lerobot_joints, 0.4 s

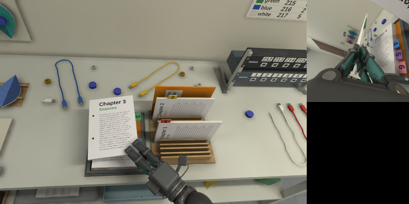R joints 91 45 54 130 82 -26 70, 520 82 933, 12 99 -2, 11 -4 -99, 7. Torso joints 637. Camera 306 -67 1522, 53 29 -80, 60 -79 11
{"j1.pos": 91.1, "j2.pos": 44.9, "j3.pos": 54.0, "j4.pos": 129.5, "j5.pos": 81.9, "j6.pos": -26.5, "j7.pos": 69.9, "grip.pos": 6, "t1.pos": 636.7}

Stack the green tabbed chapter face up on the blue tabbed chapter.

{"j1.pos": 84.9, "j2.pos": 44.3, "j3.pos": 54.5, "j4.pos": 127.8, "j5.pos": 88.2, "j6.pos": -28.6, "j7.pos": 64.9, "grip.pos": 0, "t1.pos": 638.6}
